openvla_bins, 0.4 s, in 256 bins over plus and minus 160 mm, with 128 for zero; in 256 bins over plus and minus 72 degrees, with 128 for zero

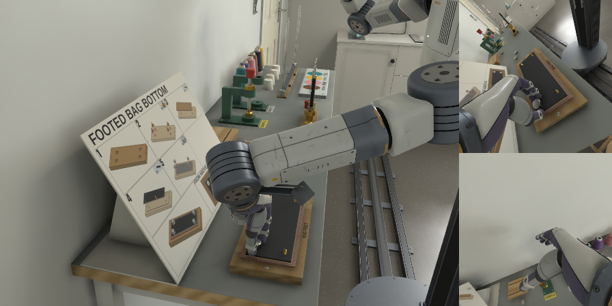R 117 -548 1283, -54 78 -32, -71 -21 67, 96, tips 15 -12 123, 21 106 124, 4 106 125, -13 107 122, -28 104 102. L 48 165 755, -1 91 42, -30 40 -87, 22, tips 14 -27 124, 24 -64 125, 6 -64 125, -10 -43 56, -22 -42 51. Base. Camera 515, 2 -90 -43

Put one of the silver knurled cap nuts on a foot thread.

128 128 128 128 128 128 255 128 128 128 128 128 128 128 128 128 128 128 128 128 128 128 128 127 128 129 54 92 66 128 128 128 128 128 128 128 127 128 128 128 128 128 128 128 128 128 128
